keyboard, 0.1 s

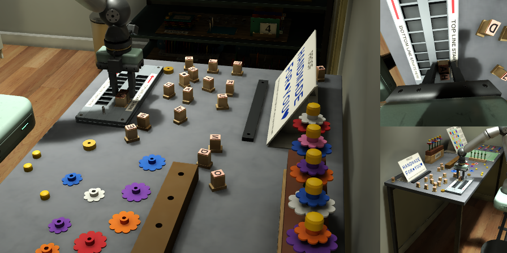R -193 624 1167, 0 100 0, 97 0 -24, 37. Base. Camera 668, -1 53 85, 100 3 0

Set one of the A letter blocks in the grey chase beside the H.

> r2
